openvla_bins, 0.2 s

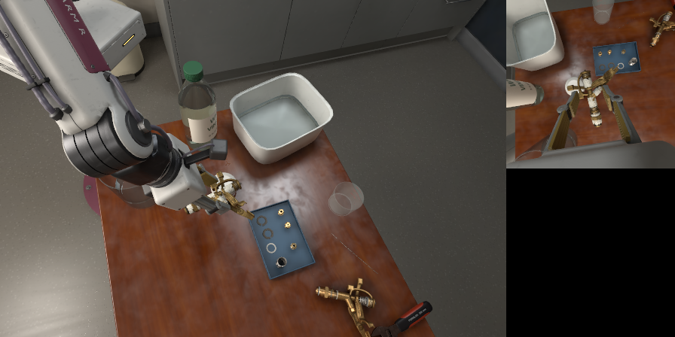R -76 50 588, 31 30 90, 42 81 -41, 53. Camera 1440, 8 -46 -89

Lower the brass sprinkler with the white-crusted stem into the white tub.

149 95 133 124 114 111 78
